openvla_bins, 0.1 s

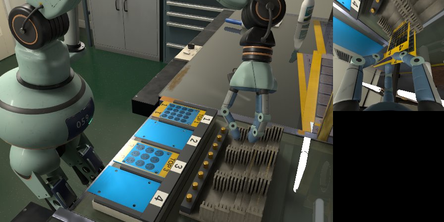R 170 48 665, -10 99 8, 98 12 -19, 25, tips 0 -21 147, 18 10 147, -17 10 147. Base. Camera 1428, 1 -82 -57

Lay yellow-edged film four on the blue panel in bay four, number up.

131 132 124 132 140 126 45 128 128 128 128 128 128 128 128 128 128 128 128
